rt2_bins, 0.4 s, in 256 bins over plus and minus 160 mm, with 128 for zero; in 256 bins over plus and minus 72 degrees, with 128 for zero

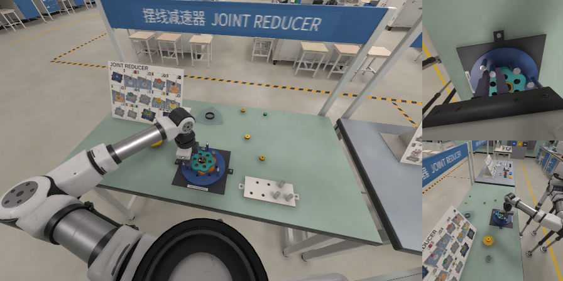R 631 23 866, 0 0 -100, 97 -26 0, 15. Base. Head -9 49. Camera 247 -12 1423, 65 -10 -75, -15 -99 0

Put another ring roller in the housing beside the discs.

0 128 128 133 128 128 128 187 128 128 128 128 128
